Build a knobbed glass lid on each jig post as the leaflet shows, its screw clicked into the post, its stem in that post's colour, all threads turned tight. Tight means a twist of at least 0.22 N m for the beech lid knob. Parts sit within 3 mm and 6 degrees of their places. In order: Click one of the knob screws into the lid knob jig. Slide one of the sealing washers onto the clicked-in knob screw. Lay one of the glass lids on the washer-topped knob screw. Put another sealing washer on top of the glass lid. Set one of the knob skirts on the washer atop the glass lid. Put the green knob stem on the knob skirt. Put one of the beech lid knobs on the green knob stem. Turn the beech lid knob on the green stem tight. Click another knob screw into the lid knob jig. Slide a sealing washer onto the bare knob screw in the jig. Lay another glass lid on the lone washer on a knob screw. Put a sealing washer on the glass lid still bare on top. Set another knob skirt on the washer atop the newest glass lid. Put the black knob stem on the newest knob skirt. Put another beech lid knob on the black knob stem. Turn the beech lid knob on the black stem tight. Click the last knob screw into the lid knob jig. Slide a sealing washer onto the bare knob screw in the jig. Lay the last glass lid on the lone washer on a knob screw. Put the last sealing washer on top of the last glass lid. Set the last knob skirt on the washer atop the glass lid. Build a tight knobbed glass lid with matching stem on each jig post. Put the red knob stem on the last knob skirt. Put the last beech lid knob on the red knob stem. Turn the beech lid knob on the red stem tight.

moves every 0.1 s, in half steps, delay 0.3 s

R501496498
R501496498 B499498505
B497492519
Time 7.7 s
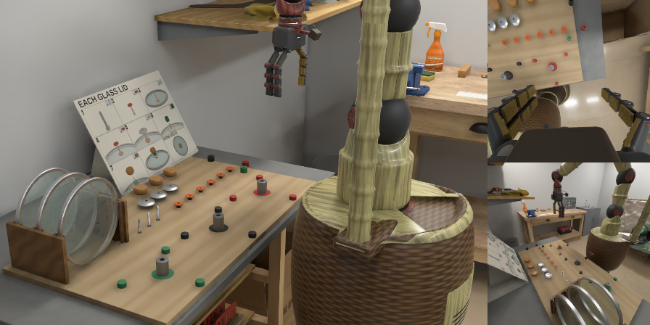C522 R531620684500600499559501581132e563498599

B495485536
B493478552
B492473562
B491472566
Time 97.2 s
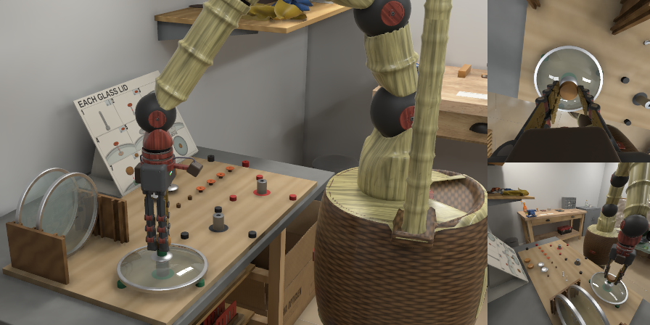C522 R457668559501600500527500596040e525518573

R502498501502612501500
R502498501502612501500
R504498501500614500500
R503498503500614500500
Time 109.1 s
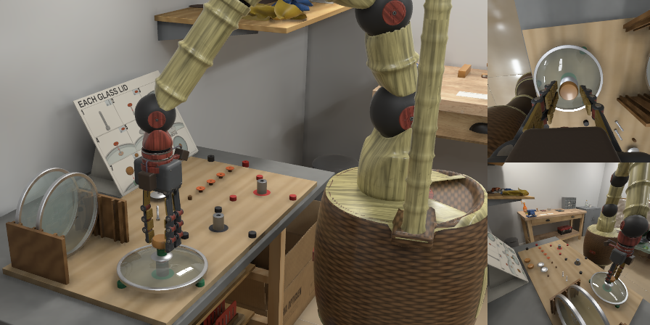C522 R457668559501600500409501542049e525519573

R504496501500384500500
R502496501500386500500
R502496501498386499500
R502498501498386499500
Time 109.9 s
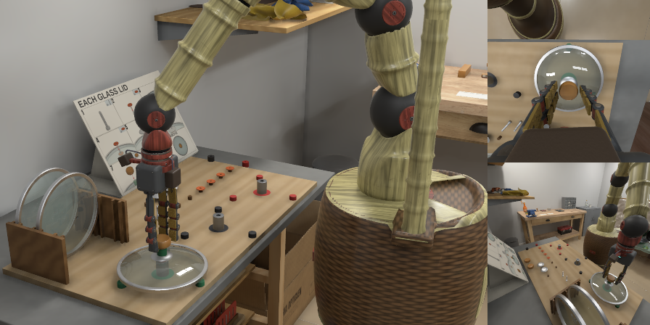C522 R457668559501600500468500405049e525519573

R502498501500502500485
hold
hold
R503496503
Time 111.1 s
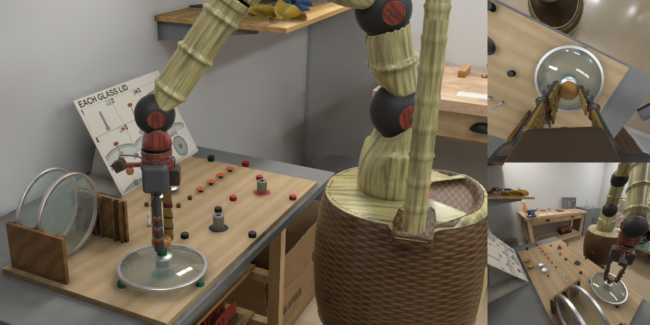C522 R457668559501600500498500400040e525519573

R502498501500520500500
R502498501500558500500
R504498501500594500500
R504498501500610500500
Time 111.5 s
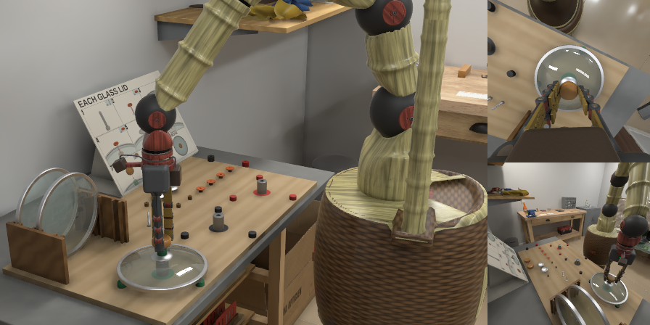C522 R457668559501600500494500400040e525519573

R504498501500612500500
R504498501500614500500
R502498501500614500500
R502498501500614500500
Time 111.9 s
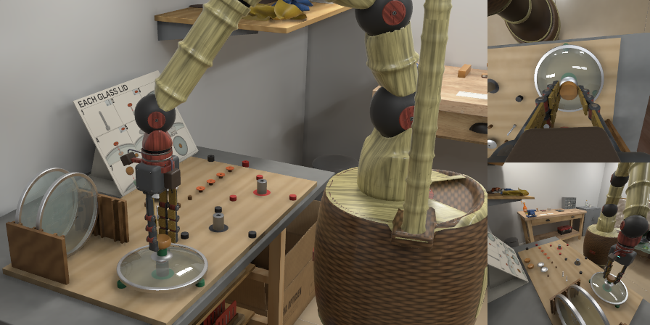C522 R457668559501600500442501418040e525519573

R502498501500614500500
R502498501500614500500
R502498501502614501500
R502498501502614501500
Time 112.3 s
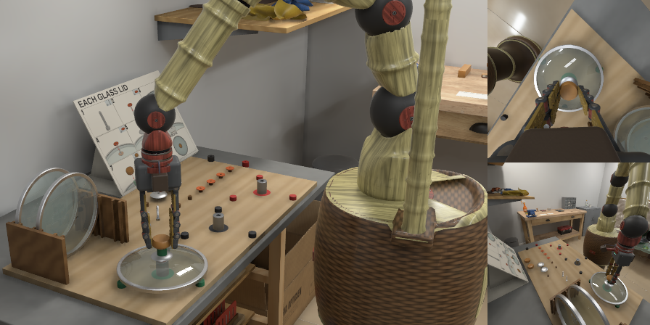C522 R457668559501600500400501498040e525519573

R502498501499614502500
R502498501499614502500
R502498501499614502500
R502498501500612500500
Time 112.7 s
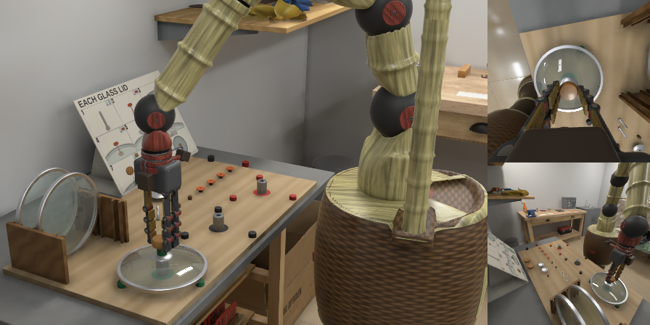C522 R457668559501600501424501565040e525519573

R502498501500612500500
R502498501500614500500
R502498501502614501500
R502498501502614501500
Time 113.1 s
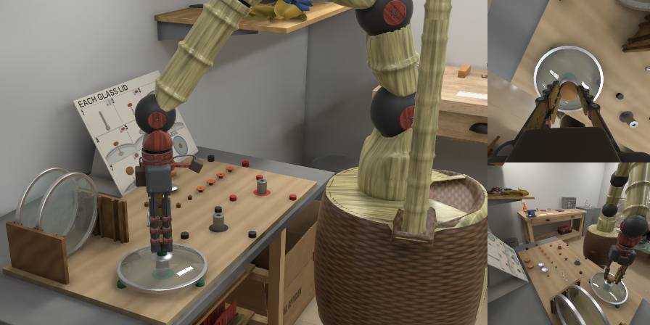C522 R457668559501600500506500600040e525519573

R501498503499614502500
R503496503499614502500
R501496503500614500500
R502496501500614500500
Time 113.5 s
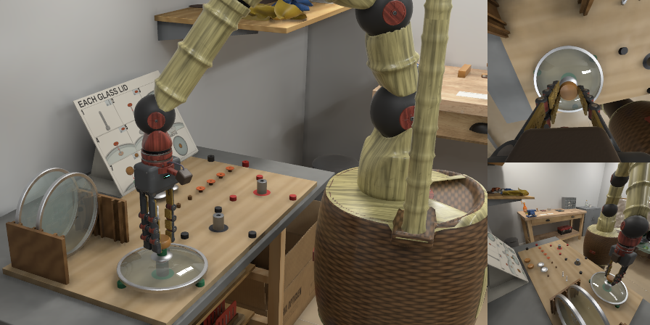C522 R457668559501600500578499563040e525519573

R502496501500614500500
R504496501502614501500
R504496501500614500500
R504496501500614500500
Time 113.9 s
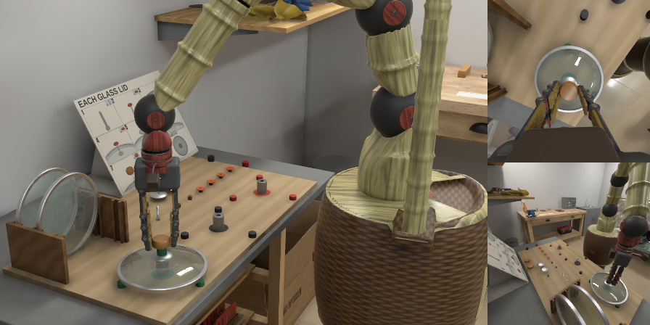C522 R457668559501600500600499496040e525519573

R503496503500606500510
R504496501500568500509
R504496501500526500500
hold
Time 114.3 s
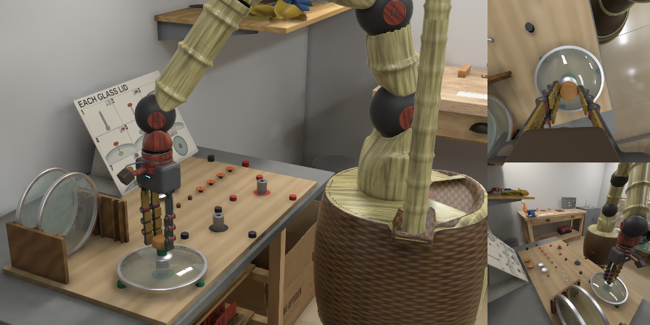C522 R457668559501600500564499423040e525519573

hold
hold
hold
hold
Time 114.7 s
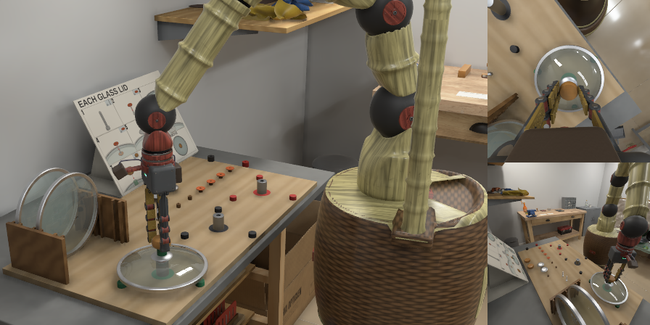C522 R457668559501600500539500408042e525519573

R502496501500456500500
R502496501500414500500
R502496501500394500500
R504496501500392500500
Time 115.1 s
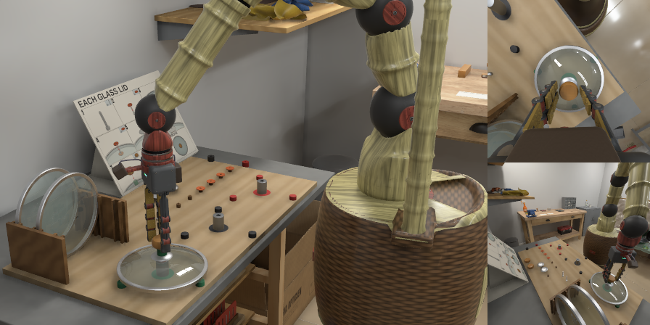C522 R457668559501600500549500413049e525519573

R503496503500392500500
R501496503500394500500
R502498501500394500500
R502498501498392499500
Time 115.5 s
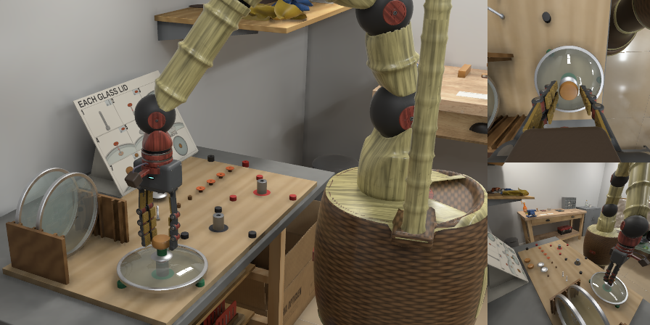C522 R457668559501600500596499472049e525519573

R504496501498392499500
R503496503500392500500
R504496501500392500500
R502496501500394500500
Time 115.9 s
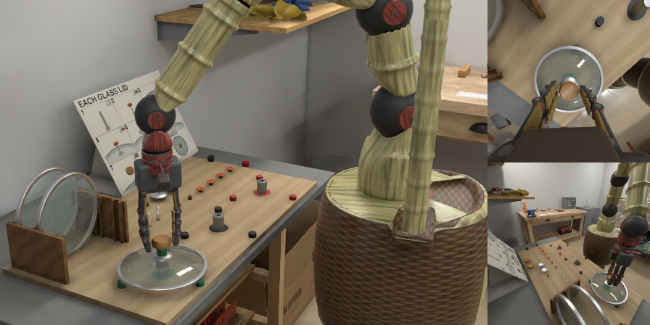C522 R457668559501600500592499539049e525519573

R502496501500394500500
R502498501500392500500
R504498501500392500500
R502496501500394500500
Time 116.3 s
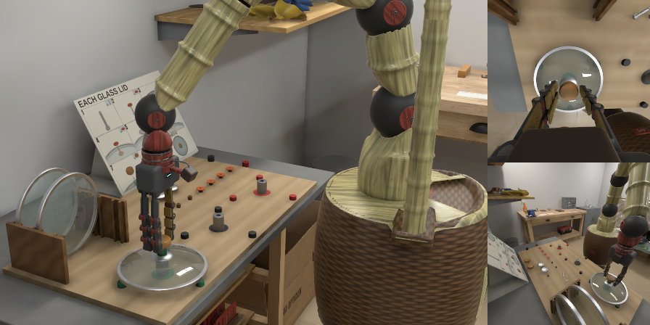C522 R457668559501600500538500592049e525519573

R502496501500394500500
R502496501500392500500
R503496503500392500500
R503496503500392500500
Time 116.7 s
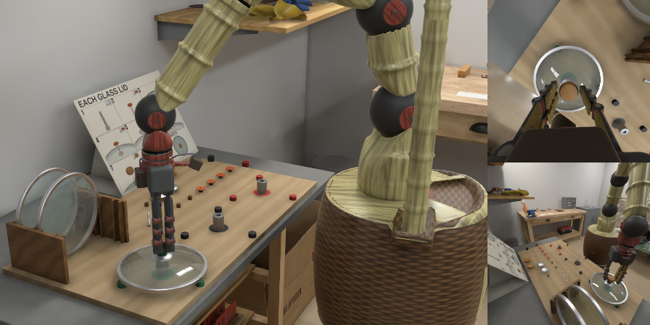C522 R457668559501600500453500588049e525519573

R504496501500394500500
R502498501500394500500
R502498501500392500500
R502496501500392500500
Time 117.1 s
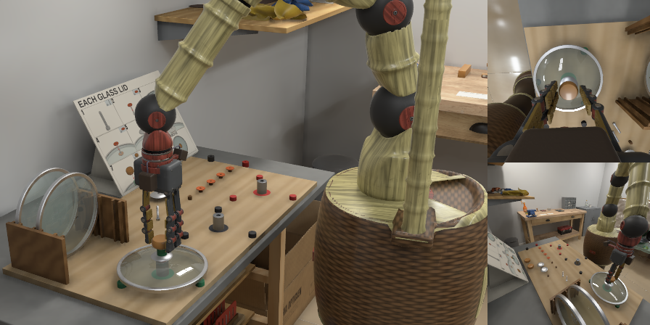C522 R457668559501600500408500538049e525519573

R502496501500392500500
R504496501500394500500
R504496501500394500500
R502496501498392499500
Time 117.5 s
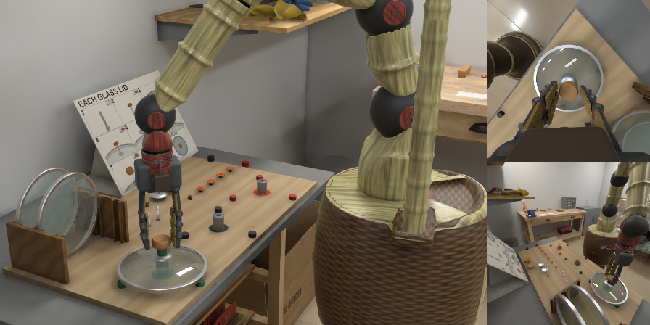C522 R457668559501600500407501462049e525519573

R502496501498392499500
R502498501500400500500
R504496501500436500500
R504496501500476500500
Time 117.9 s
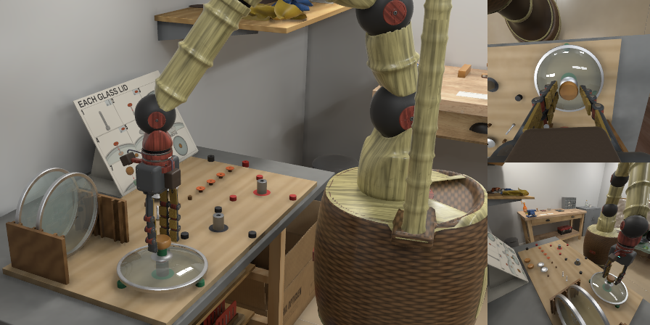C522 R457668559501600500470500404049e525519573

hold
R502496501500500500486
hold
hold
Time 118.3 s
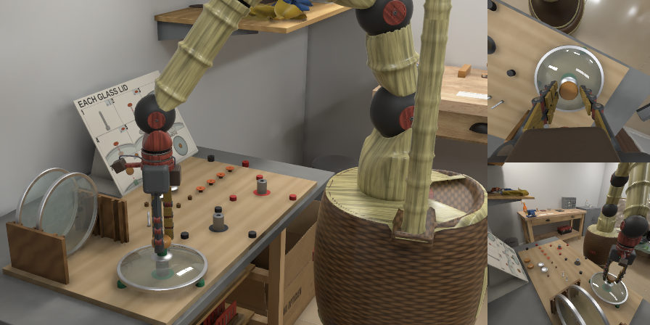C522 R457668559501600500499500400049e525519573

R504498501
hold
hold
hold
R504498501500502500493
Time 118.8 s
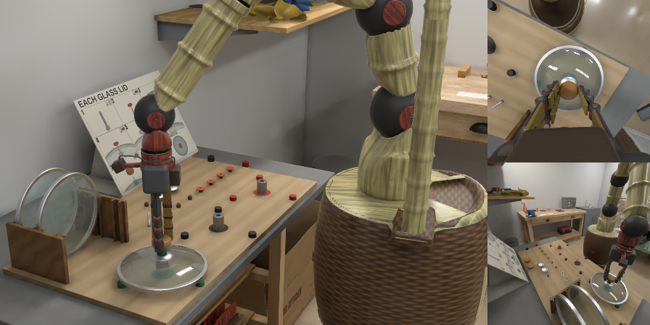C522 R457668559501600500499500400040e525519573

R504498501500502500504
R504498501500508500500
R503500503500522500500
R503500503500556500500
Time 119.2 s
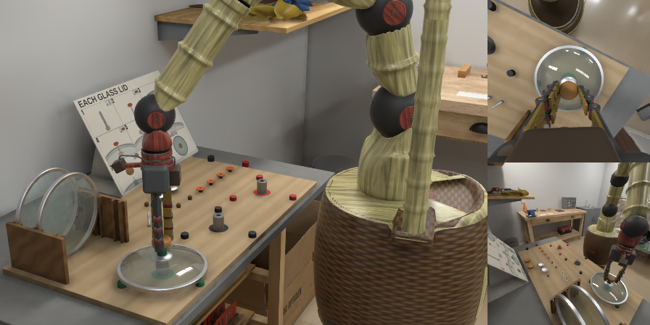C522 R457668559501600500498500400040e525519573

R504500501500592500500
R504500501500610500500
R504500501500614500500
R504500501500616500500
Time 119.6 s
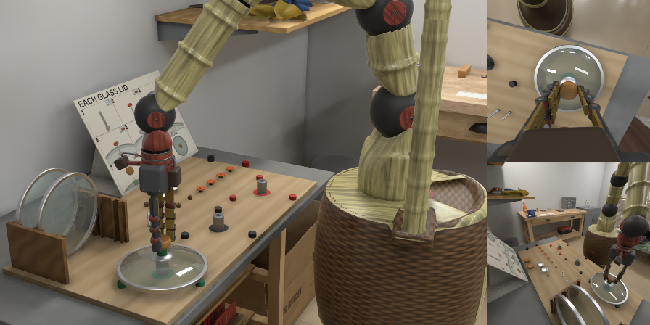C522 R457668559501600500470500404040e525519573

R504500501502616501500
R504500501502614501500
R504500501500614500500
R502500501500614500500
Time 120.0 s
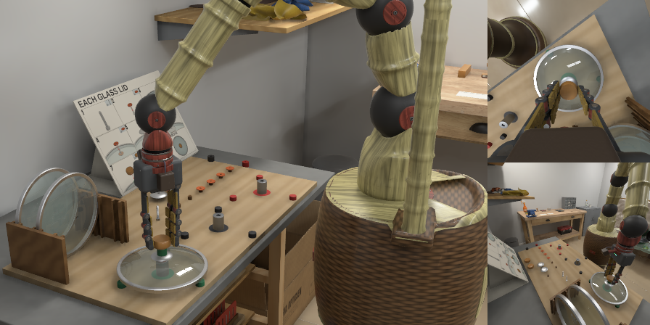C522 R457668559501600500410500457040e525519573

R502500501500616500500
R502500501500616500500
R502498501500614500500
R502498501500614500500
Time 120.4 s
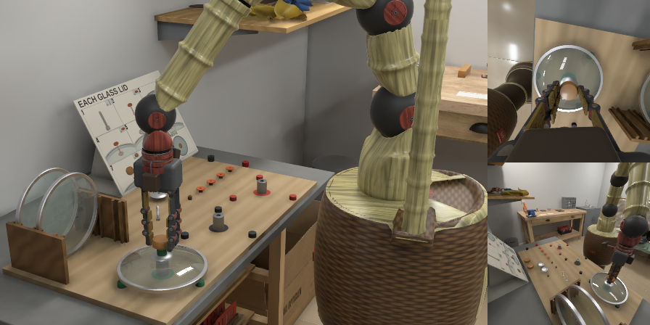C522 R457668559501600500407500537040e525519573

R502498501499614502500
R502498501499616502500
R502498501500616500500
R502498501500614500500
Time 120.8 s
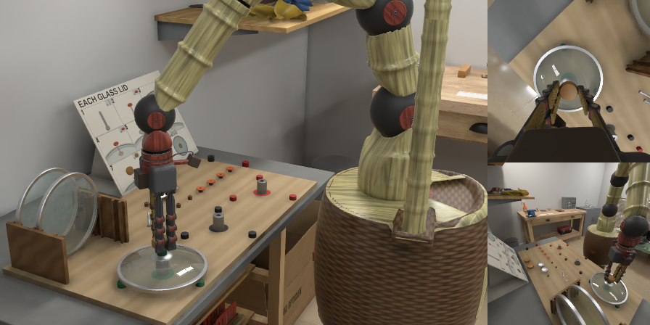C522 R457668559501600500465500593040e525519573

R502498501500614500500
R502498501499614502500
R502498501499614502500
R501498503500614500500
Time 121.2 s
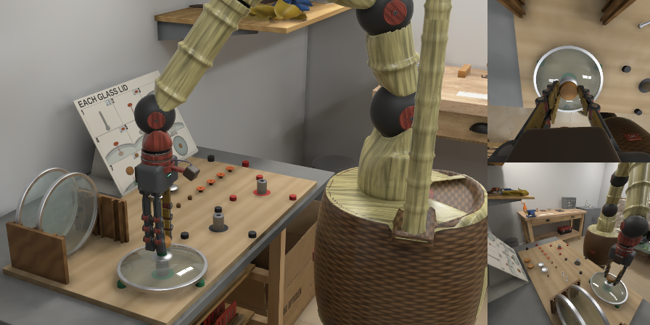C522 R457668559501600500545499589040e525519573

R501498503500614500500
R501498503502612501500
R502498501502612501500
R502498501500614500500
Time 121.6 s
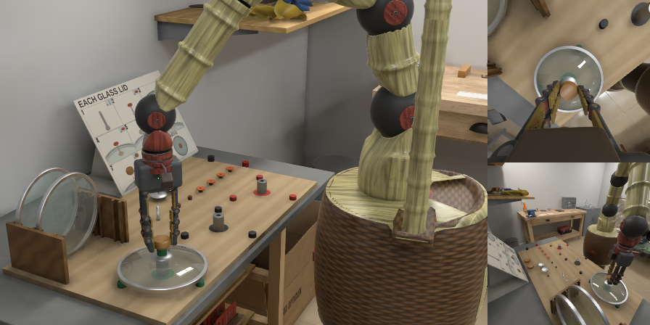C522 R457668559501600500596499527040e525519573

R501498503499614502500
R503498503499614502500
R502498501502606501510
R502498501502568501509
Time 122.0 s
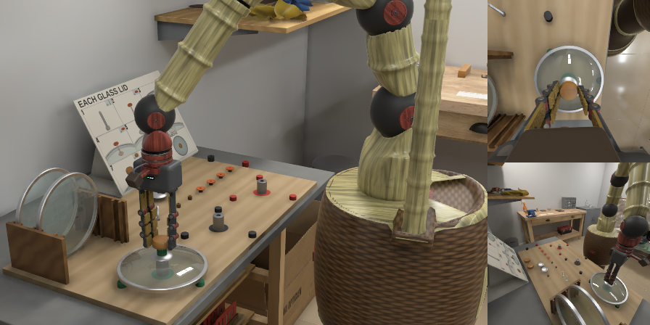C522 R457668559501600500585499447040e525520573

R503498503500526500500
hold
R502496501
hold
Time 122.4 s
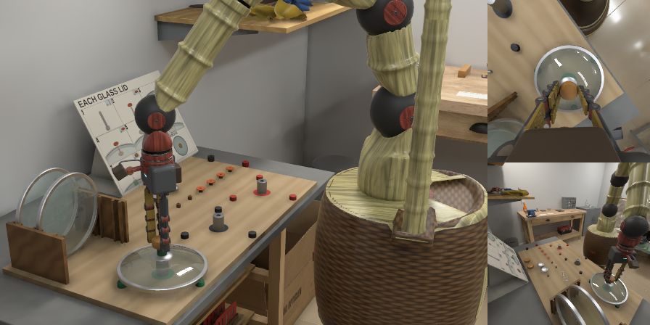C522 R457668559501600500539500408042e525520573

hold
hold
hold
R501496503500454500500
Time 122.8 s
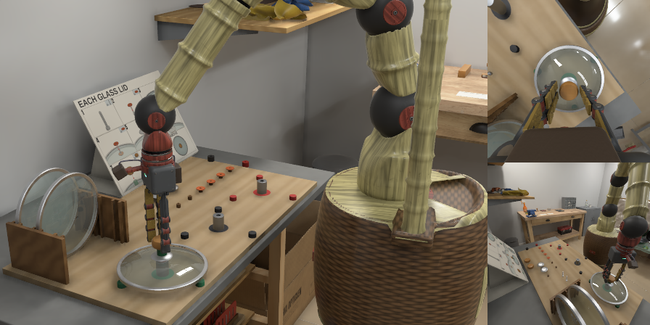C522 R457668559501600500539500408049e525520573

R501496503500408500500
R504496501500388500500
R504496501500388500500
R504496501500386500500
R502498501500386500500
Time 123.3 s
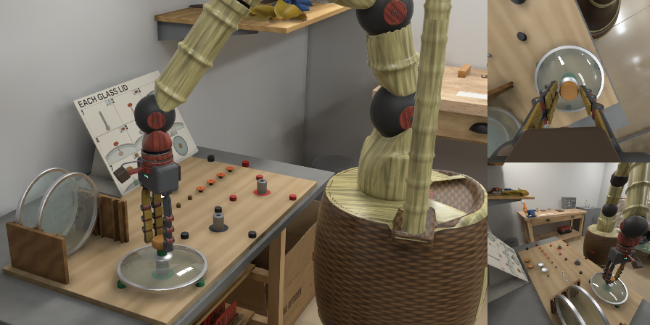C522 R457668559501600500566500425049e525520573

R502498501500386500500
R502496501498388499500
R504496501498388499500
R503496503500386500500
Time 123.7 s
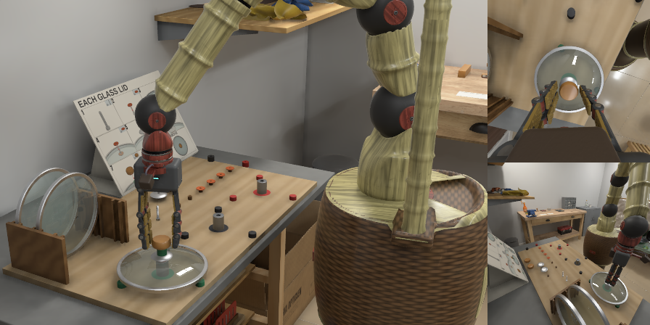C522 R457668559501600500600499498049e525519573

R503498503500386500500
R502496501500388500500
R502496501500388500500
R502496501500386500500
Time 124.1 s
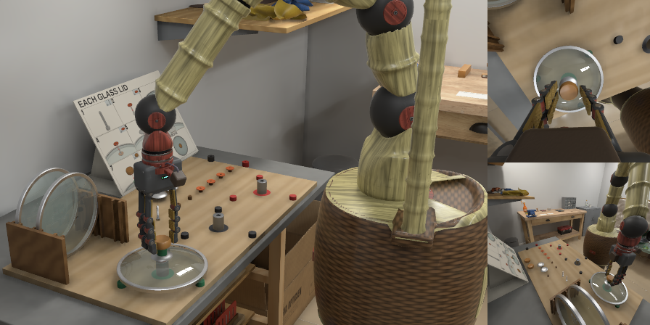C522 R457668559501600500569499572049e525519573

R502496501500386500500
R502496501500386500500
R502496501500386500500
R504498501500388500500
